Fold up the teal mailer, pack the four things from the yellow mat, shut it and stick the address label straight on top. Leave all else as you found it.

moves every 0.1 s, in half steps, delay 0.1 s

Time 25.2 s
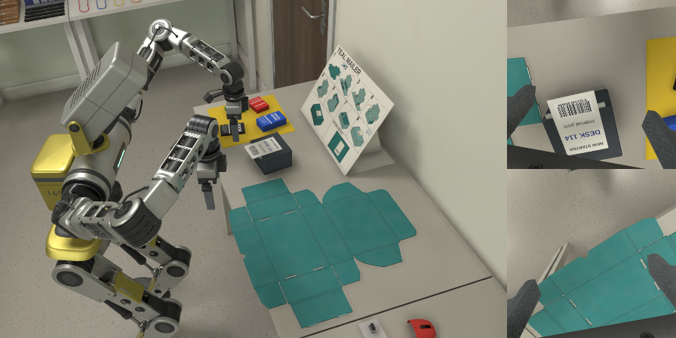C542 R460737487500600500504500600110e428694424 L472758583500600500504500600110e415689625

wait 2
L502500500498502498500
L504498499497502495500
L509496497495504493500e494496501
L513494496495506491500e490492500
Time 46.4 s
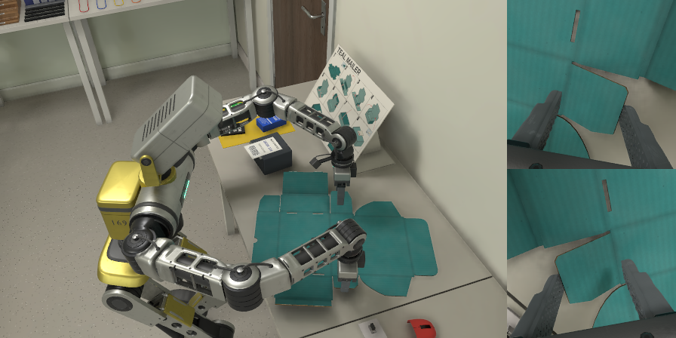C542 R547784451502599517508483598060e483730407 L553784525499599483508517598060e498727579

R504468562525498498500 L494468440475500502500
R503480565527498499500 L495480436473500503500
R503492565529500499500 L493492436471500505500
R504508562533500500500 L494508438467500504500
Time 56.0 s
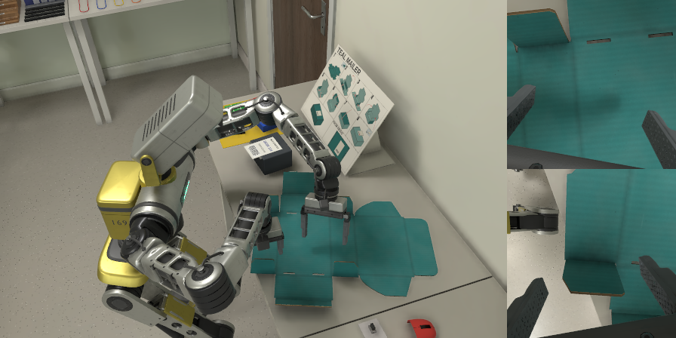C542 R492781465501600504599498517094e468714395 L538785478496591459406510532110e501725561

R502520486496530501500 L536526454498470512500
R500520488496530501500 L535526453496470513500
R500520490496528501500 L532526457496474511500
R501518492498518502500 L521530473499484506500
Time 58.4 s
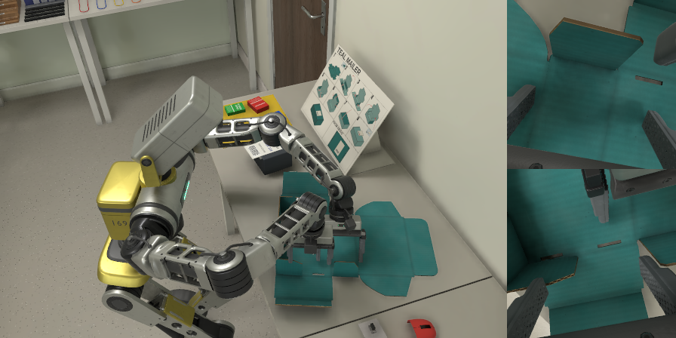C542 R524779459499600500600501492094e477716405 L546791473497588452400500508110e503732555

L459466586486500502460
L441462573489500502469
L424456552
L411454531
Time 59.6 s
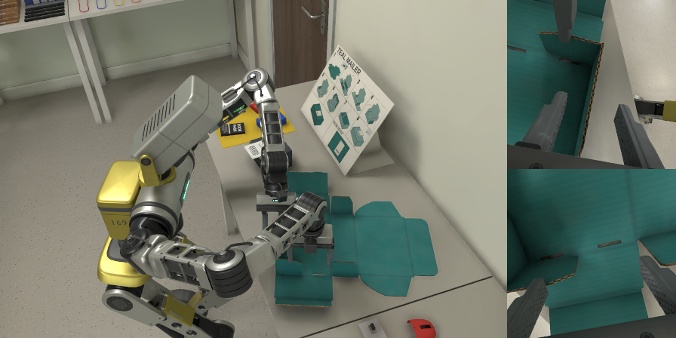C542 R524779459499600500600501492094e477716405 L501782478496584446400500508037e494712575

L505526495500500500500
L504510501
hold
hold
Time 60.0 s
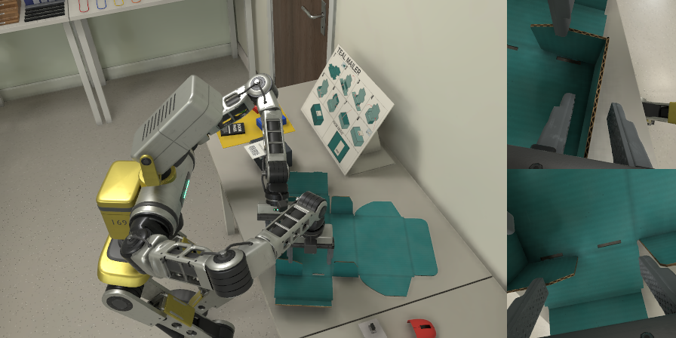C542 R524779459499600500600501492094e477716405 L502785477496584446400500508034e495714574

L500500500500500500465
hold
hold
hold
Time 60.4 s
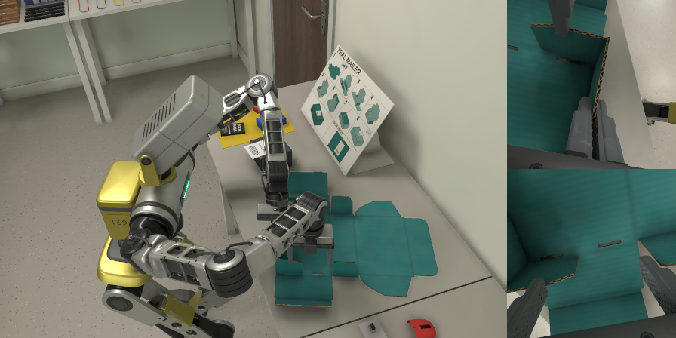C542 R524779459499600500600501492094e477716405 L502785477496584446400500508002e495714574

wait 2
R500492500 L500510500
R506478499 L500518500
R541476497 L500520500
R576488493
R595496492
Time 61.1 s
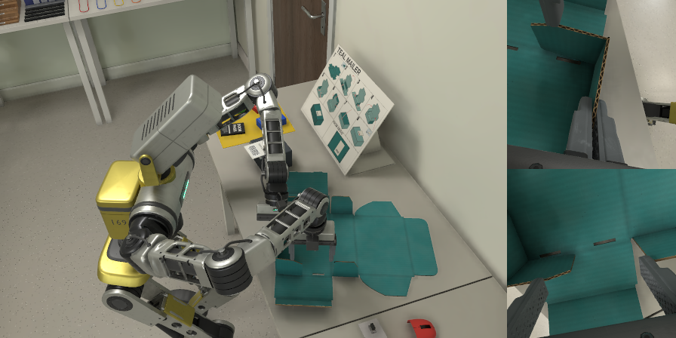C542 R530775459500600500600500492094e480716410 L502785477497584446400501508002e495714574

R593498492
R572512492
R550532494
R525554496
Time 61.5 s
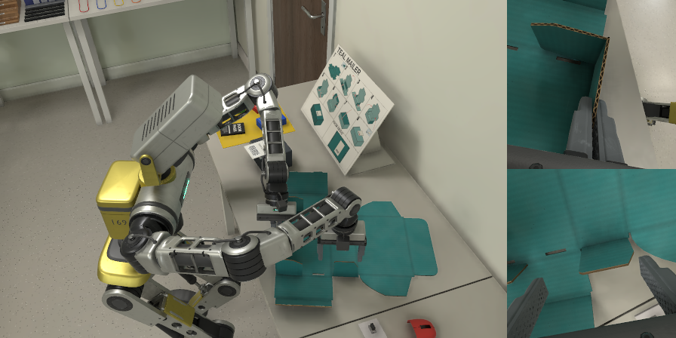C542 R547777457500600500600500492094e486722420 L502785477496584446400501508002e495714574

R506564499
R498546500
R494520501
R484502501
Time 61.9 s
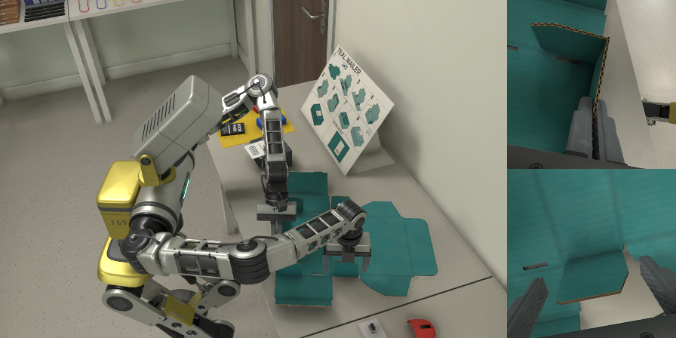C542 R548787457500600500600500492094e487726419 L502785477496584446400501508002e495714574

R473490501
R469482503
R467478502e485474483
R463476504
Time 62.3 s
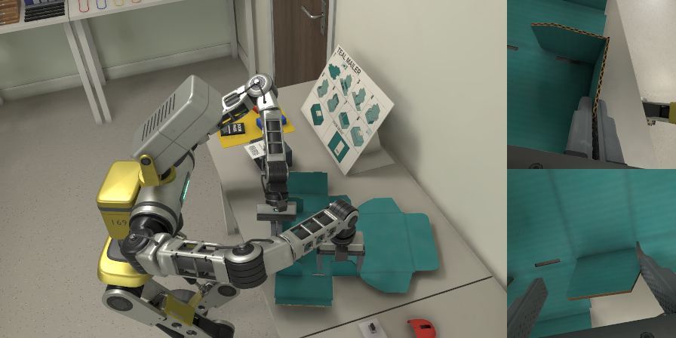C542 R543784457502600500600498492095e484721414 L502785477496584446400501508002e495714574

R457476505499498504485
R459478505
R461484503501500508489
R459492503
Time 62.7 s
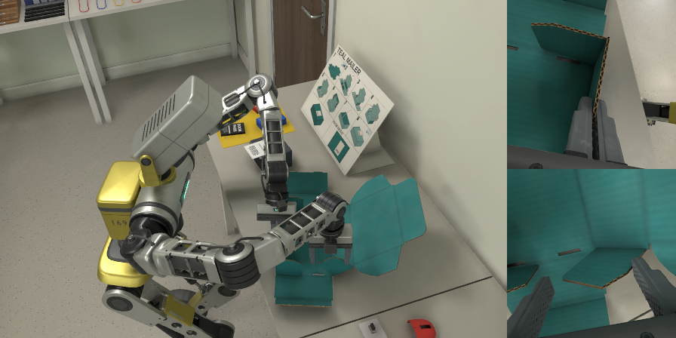C542 R536777458503600500600497492070e480717410 L502785477496584446400501508002e495714574

R455498502
R451502504
R448508505500500502496
R453516504
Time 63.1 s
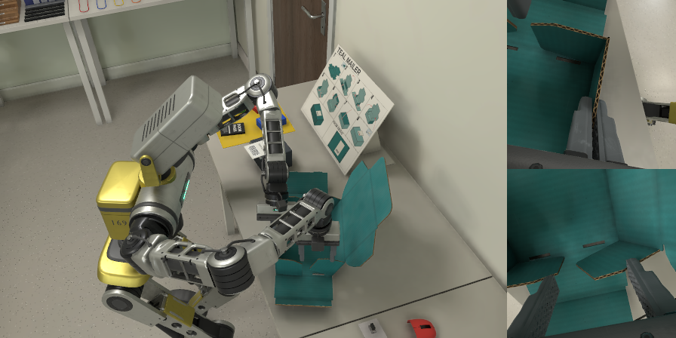C542 R526776459501600500600499492066e477715405 L502785477496584446400501508002e495714574

R463520502499500504493
R478518500
R487516502
R494520501
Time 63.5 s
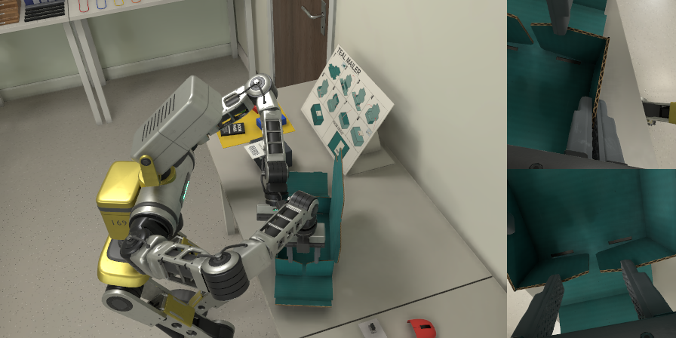C542 R520779460501600500600499492059e475715403 L502785477496584446400501508002e495714574

R494526501
R494528499
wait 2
L502514498500500502523
L502506500
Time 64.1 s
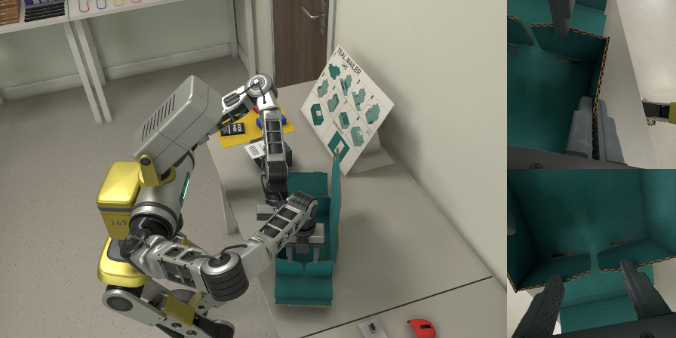C542 R519779460501600500600499492058e475716403 L502785477496584446400501508004e495714574

L504488501
L503470509
L504446525
L505428543500502498497
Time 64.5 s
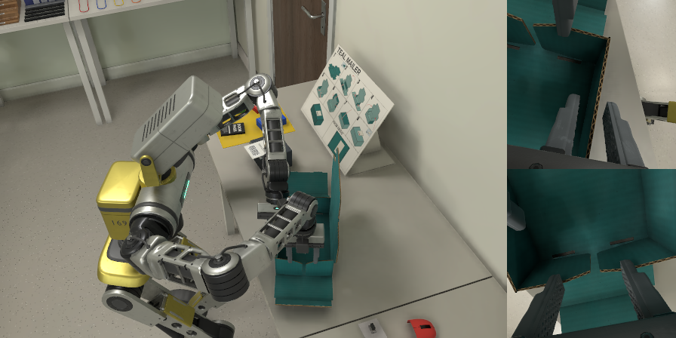C542 R519779460501600500600499492059e475716403 L502782479496584446400500508025e493713578

L510450559503514494500e474494556
L519484566506526489500
L523502569508532487500
L523506569508534487495
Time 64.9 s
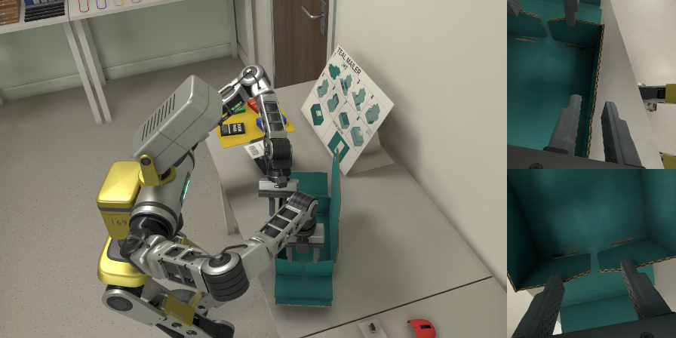C542 R519779460501600500600499492059e475715403 L505773492494586449402506521022e489715590

L523504567506534487500
L521504567507534485500
L523504567509534485500
L523502567509532485495e481508527
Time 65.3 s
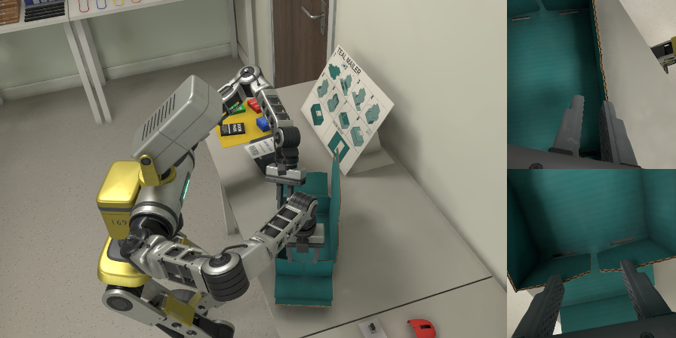C542 R519779460501600500600499492059e475715403 L509774507491589455412515545017e485720598

L523502565508532487500e481508525
L523502565508534487500e484510522
L523502565507534485500e482510523
L523502565507532485496
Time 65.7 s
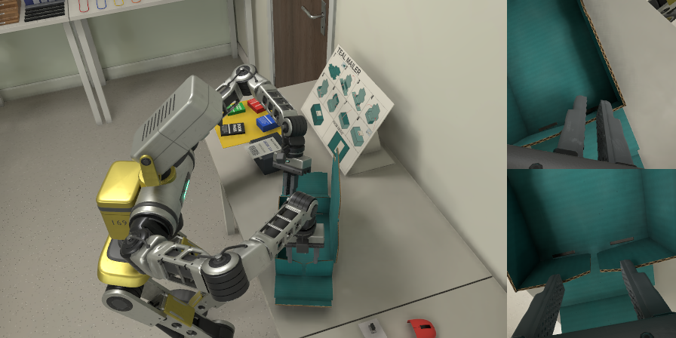C542 R519779460501600500600499492058e475716403 L514774521491592463428520567012e481722604

L523502565509532485500
L524502563508534487500
L524500563508534487500
L524500563507534485500
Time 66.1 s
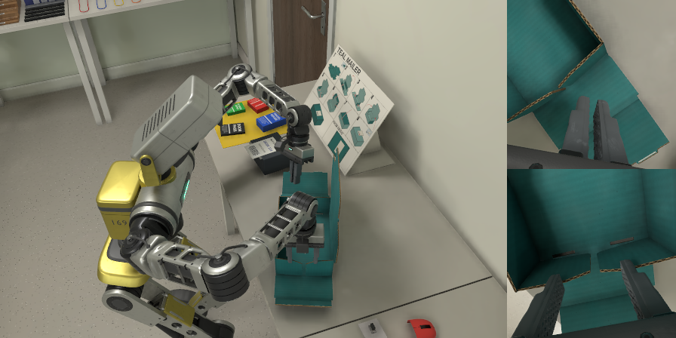C542 R519779460501600500600499492059e475716403 L518774534492595469446523581007e478724607

L522500563507532485500
L522502561509532485493
L522500561509534485500e483502513
L522506561506534487500e483504513
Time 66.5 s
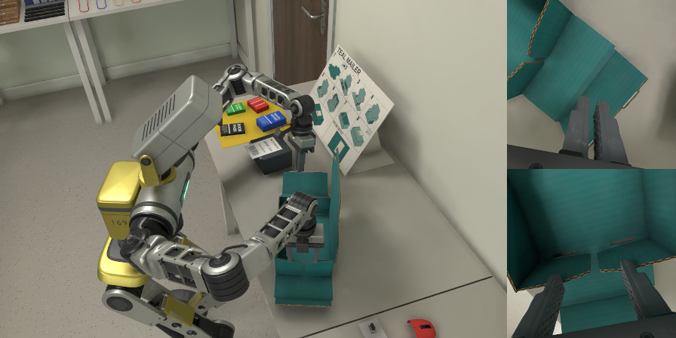C542 R519779460501600500600499492059e475716403 L524774550496597476474522594007e473726612

L532536552504532489500e492514509
L537572543501530492500
L529592521501528494500
L514592502501522496500
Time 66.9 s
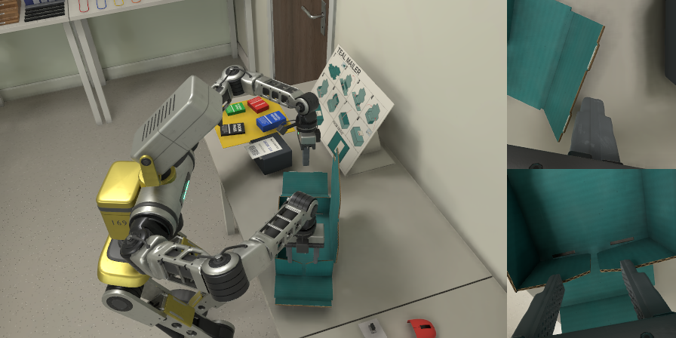C542 R519779460501600500600499492058e475716403 L530784560499598479499521598000e473731614

L505560495500512498500
L503520496500504498500
hold
hold
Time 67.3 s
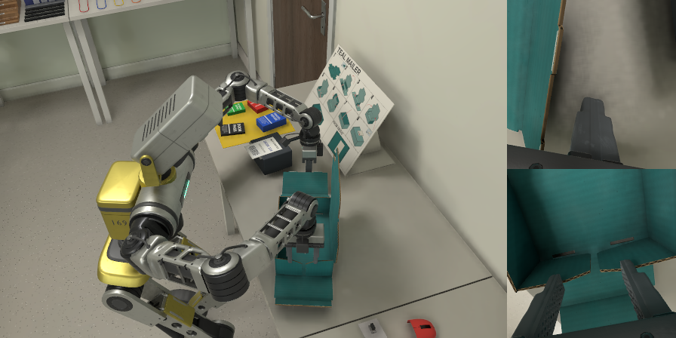C542 R519779460501600500600499492058e475716403 L531794560498598479508521598000e474734613

L500500500
hold
L499502482492500501500
L497504449479500502500
L496504430471500503500
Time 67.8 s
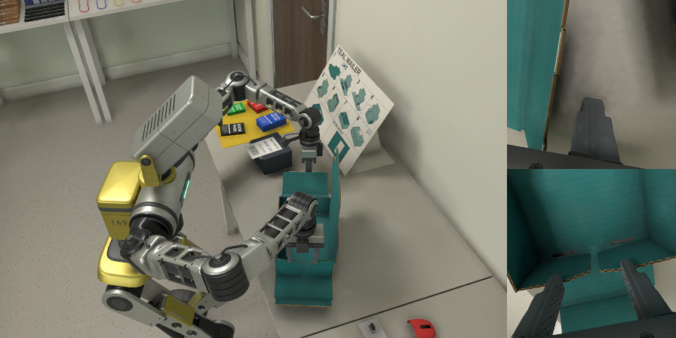C542 R519779460501600500600499492058e475716403 L531794557498597475507525596000e474735613

L496502430469500503500e507506495
L497492447471500501500e500502500
L499476471480500501500e495506505
L499466484484500501500e493506507
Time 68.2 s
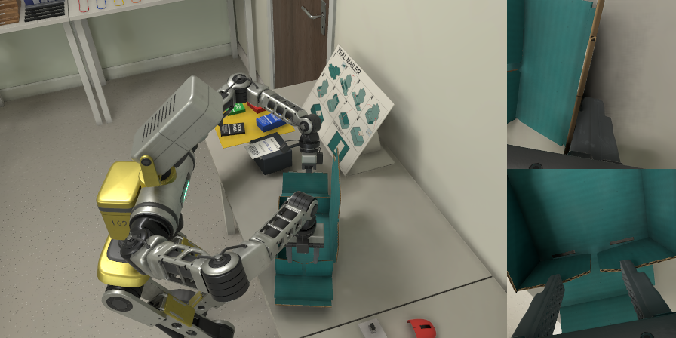C542 R519779460501600500600499492058e475716403 L530793544497589455507545589000e475736613

L499460480483500503500e495498503
L498460475479500502522e495500503
L499466473477500502500e495500503
L497476469475500502533e497510504
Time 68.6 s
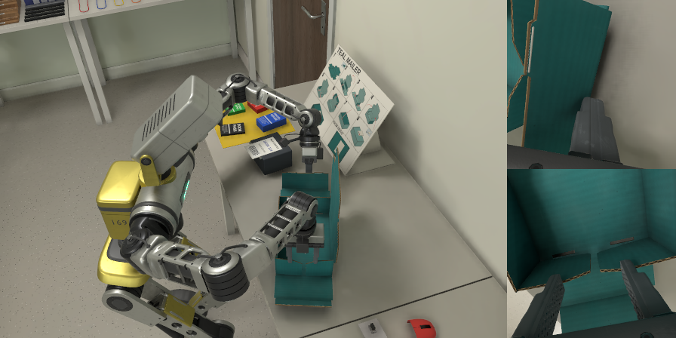C542 R519779460501600500600499492058e475716403 L530785540496582443506557582021e473736614

L498482463471500501500e497518504
L496484451475500502510e507508495
L495482434
L497480426502502500506
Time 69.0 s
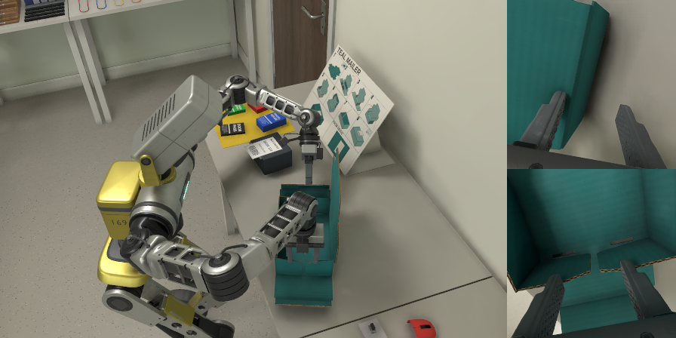C542 R519779460501600500600499492058e475716403 L529780531495571429505571570052e475738613

L496484432508500499500
L497496445516500499500
L497510457529500499500
L501518474536498494500
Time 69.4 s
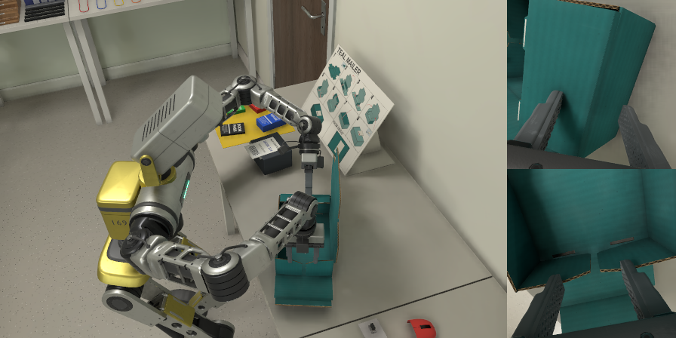C542 R519779460501600500600499492058e475716403 L528778518495577436506564577058e483733604

L500522488534496490500
L502522498533494485495e513460472
L502520500531492483500
L502518502530492481494
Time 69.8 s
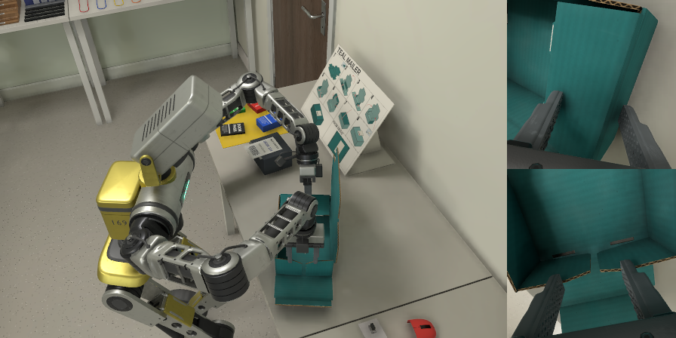C542 R519779460501600500600499492058e475716403 L528782515504591458507541591053e487724598

L501518504530494479500
L502516502530494477492
L501510504529494475493
L500508502527496474496
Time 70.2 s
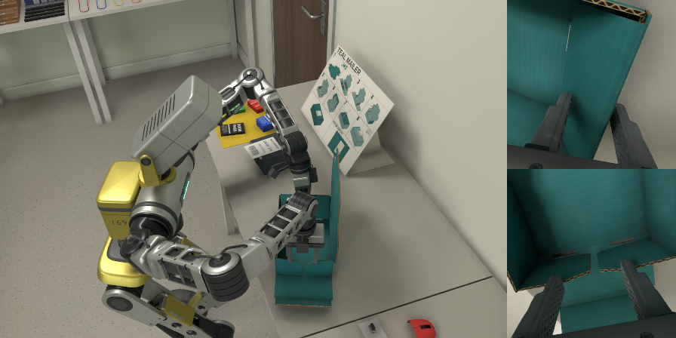C542 R519779460501600500600499492059e475716403 L528785516523595480507519598041e488717591

L499508504525498474500
L499508504523500474500
L501506506521500473500e504474464
L501508508519500475494
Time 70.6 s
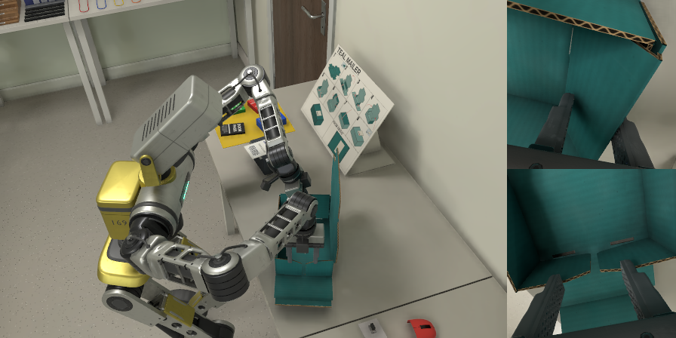C542 R519779460501600500600499492058e475716403 L527786517542591497508499600036e490711584

L503512507516500480500
L501516504508500489484
L501516508500500498500
L501518506493500503490
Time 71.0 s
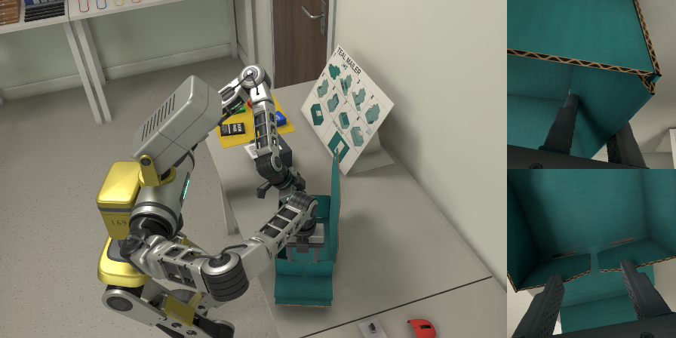C542 R519779460501600500600499492058e475716403 L528786518554584502508493599024e490710583

L501518506489498504490
L501518506485498504490
L501518508481498505490
L501518508491500505491
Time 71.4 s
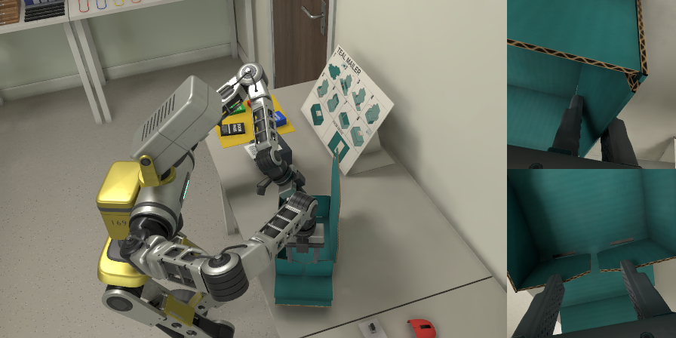C542 R519779460501600500600499492058e475716403 L528786519554584491508505599017e487713591

L501518508513500504492
L501518506522498504492
L501518506514498502493
L501518504508500503494
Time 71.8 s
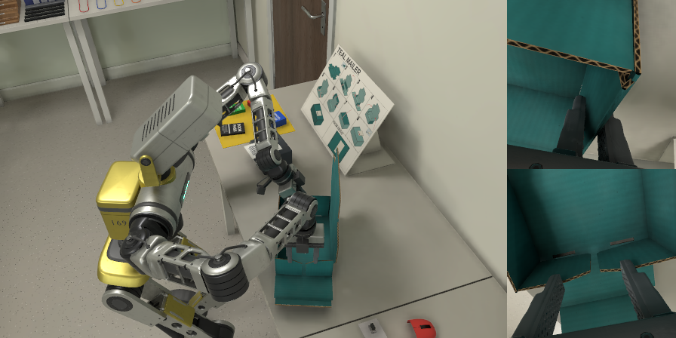C542 R519779460501600500600499492058e475716403 L528786519554584495508501600012e488712588

L499518504506500503494
L499516504503498505494
hold
hold
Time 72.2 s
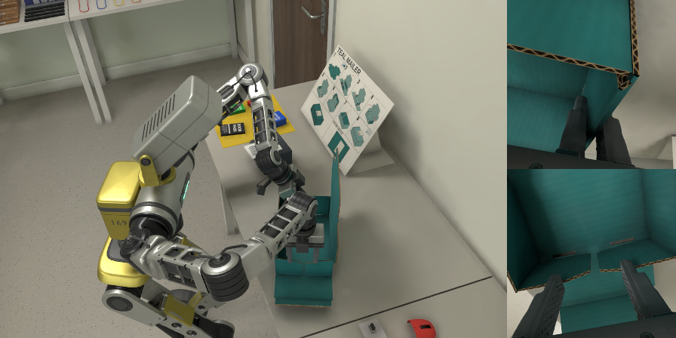C542 R519779460501600500600499492058e475716403 L528786519554584495508500600010e488712588

hold
hold
hold
hold
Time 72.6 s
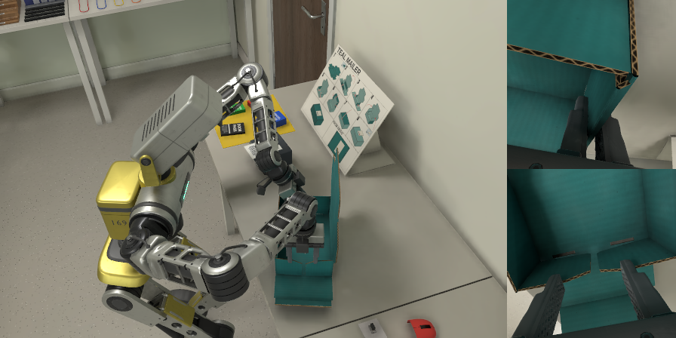C542 R519779460501600500600499492058e475716403 L528786520554584495508500600009e488712588

hold
hold
R494512499 L500528502512500502500
R494500499 L502540502520500503500
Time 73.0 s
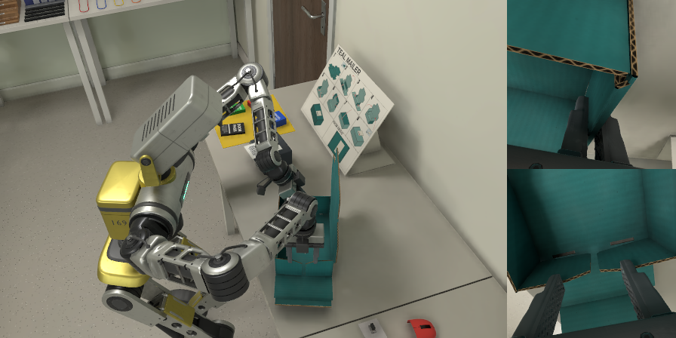C542 R519779460501600500600499492058e475716403 L528786520554584496508499600008e488712587

R498498500 L501552504518498503500
L501562504511498504509
L503572505
L503564505511498504509e524518468
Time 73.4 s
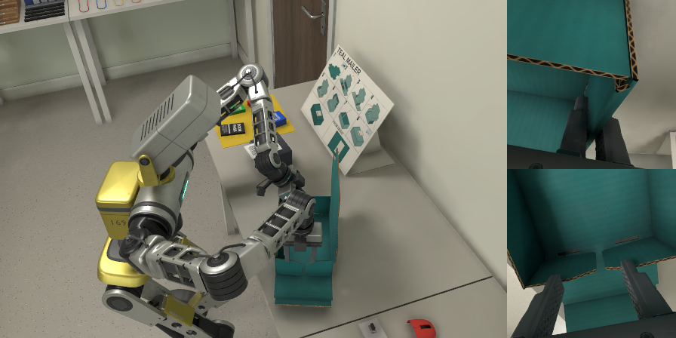C542 R518778460500600500600500492059e475716403 L528790520555583500508495600012e490713584

L501546504
R504500499 L502536502508498503509
hold
hold
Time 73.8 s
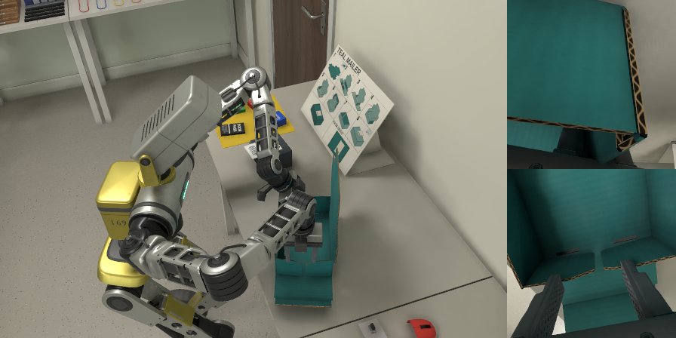C542 R518778460500600500600500492059e475715403 L528792520554584501509493599012e491713583

hold
hold
R504504499
R506506499
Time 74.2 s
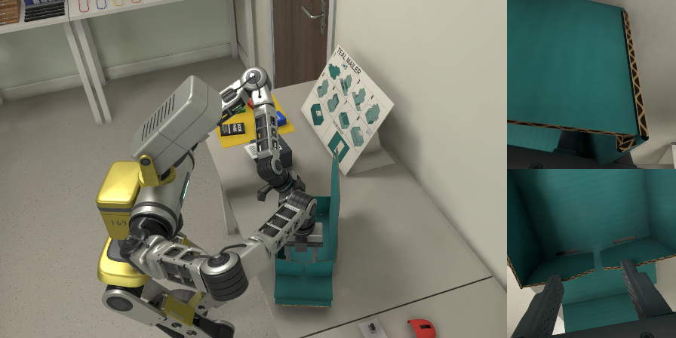C542 R518778460500600500600500492059e475715403 L528792520553585501509493599013e491713583

hold
hold
L504528501504498499500
hold
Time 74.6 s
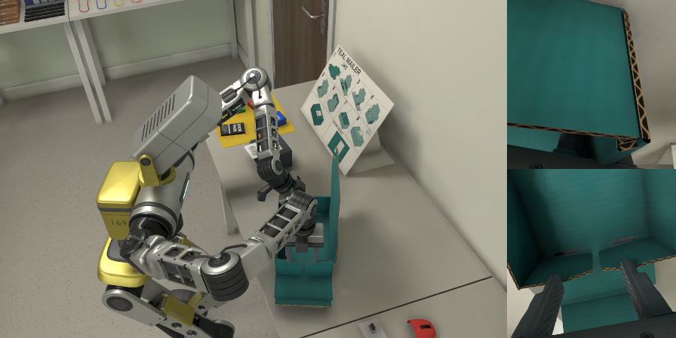C542 R519779460500600500600500492059e475716403 L528793520553585502509492599013e491713583

hold
hold
hold
hold
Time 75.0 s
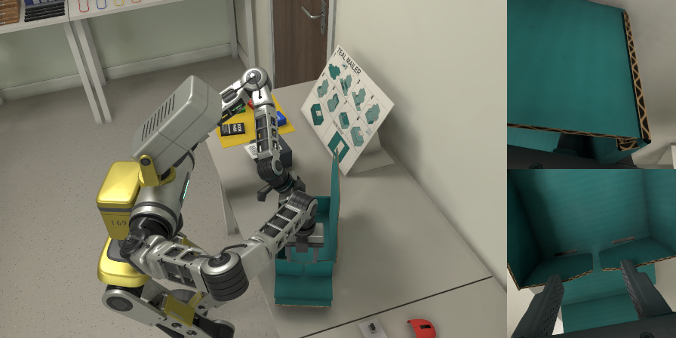C542 R519779460500600500600500492059e475716403 L528793520553585502509492599013e491713583

hold
hold
hold
hold
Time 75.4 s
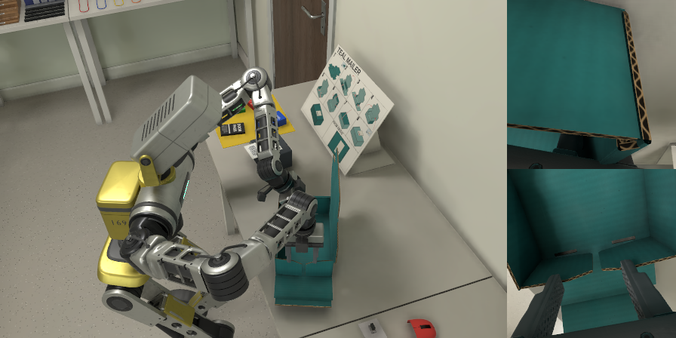C542 R519779460500600500600500492059e475716403 L528793520553585502509492599013e491713583

L506530501504498499517
L506534499
hold
hold
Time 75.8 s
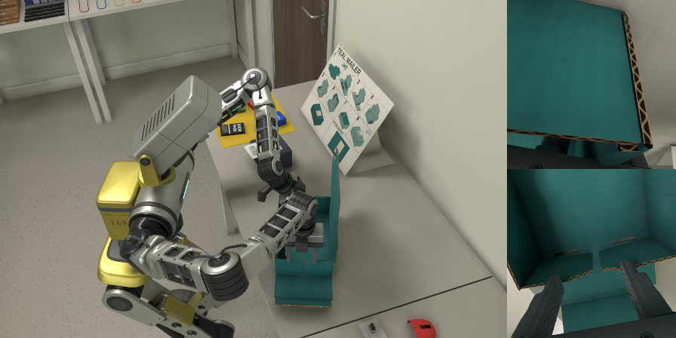C542 R519778460500600500600500492059e475716403 L528793520552585502509492599030e492713582

hold
hold
hold
R502482498 L506524499
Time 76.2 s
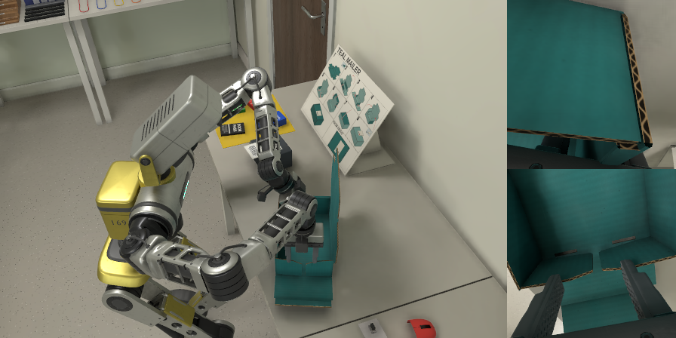C542 R519779460500600500600500492059e475716403 L528793520552586502509492599030e492713582

R503466496502496500494e488480498 L506518499
R501476482502484498500
R498494467503472496494
R497502461505466497500
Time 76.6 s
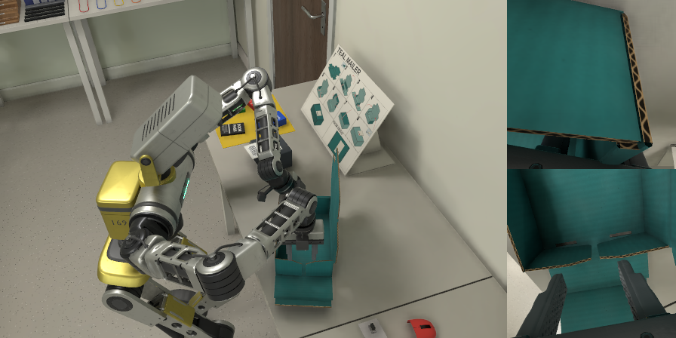C542 R518774456502600501600498503047e472714400 L528793520552585503509492599030e491713582

R499504461505464497494
R501504462505464497500
R501504462505464497494
R500504464505464497500
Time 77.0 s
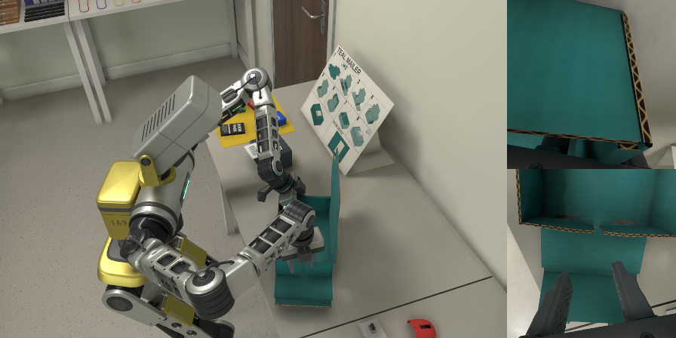C542 R518774447504600506595495530035e466718392 L528793520552585503509492599030e491713582

R500504465505464497494
R500504465503466496500
R502504466503466496494
R502502468505464497500
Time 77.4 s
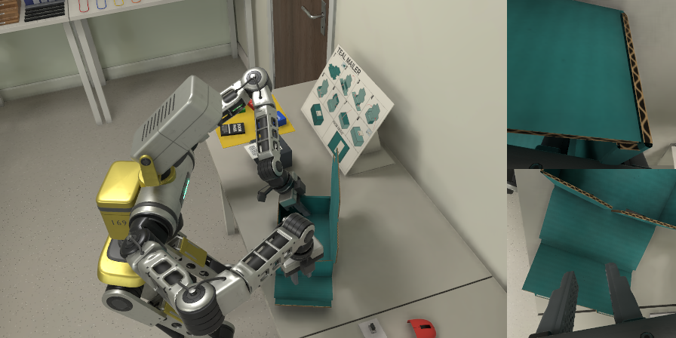C542 R517774440505599510584491554023e462722386 L528793520552585502509492599030e491713582

R501502470505464497494
R501502470505464497500e479510482
R501502470505466497494e480508484
R499502471505466497500e482508487
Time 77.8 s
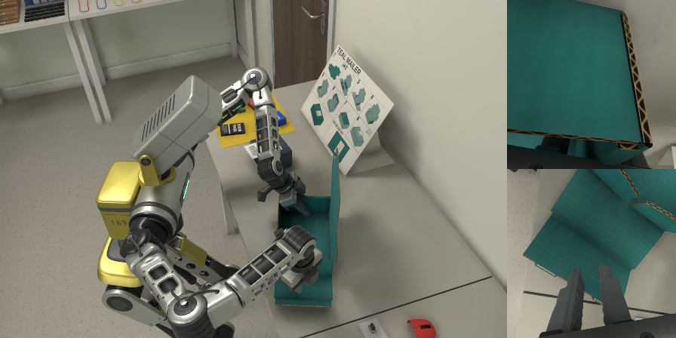C542 R517774433504599515566486574011e457724382 L528793520552585503509491599030e492713582

R499502473503464496497
R499502473503464496500
R498502475505464497493
R498502475505464497500
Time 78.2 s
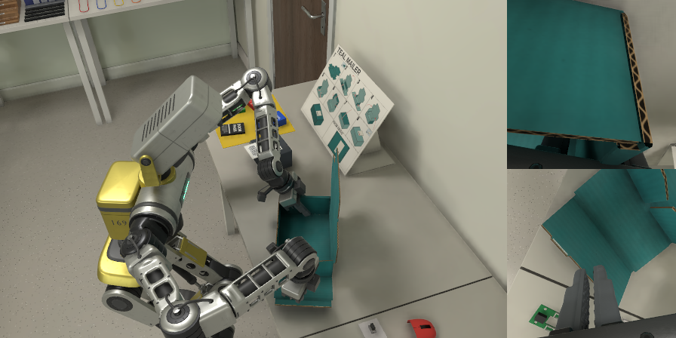C542 R516774428503598519543482588000e454727380 L528793520552585503509491599030e491713582

R501508474505464497500
R514538466503466494500
R527570460499470494500
R525592474499474494500
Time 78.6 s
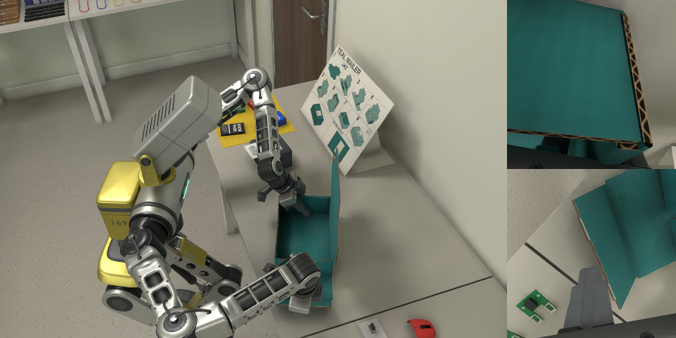C542 R518782421502598521519479596000e453731378 L528793520552585503509491599030e491713582

R513594494499478496500e512526502
R506562501498486498500e506514501
Re500500500
hold
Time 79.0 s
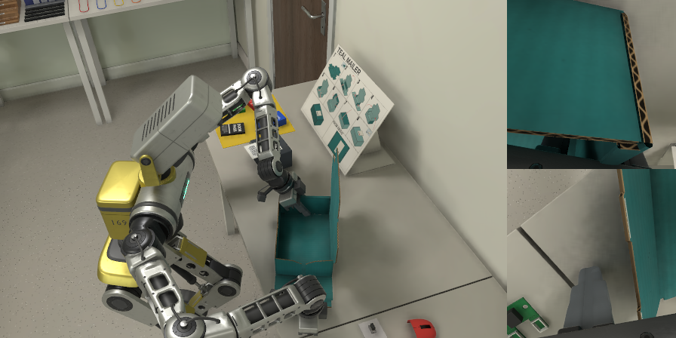C542 R520795420501598520507480598000e454735378 L528793520553585503509491599030e492713582

hold
R502502500
hold
R503504517508500499500
R506504550520502499500
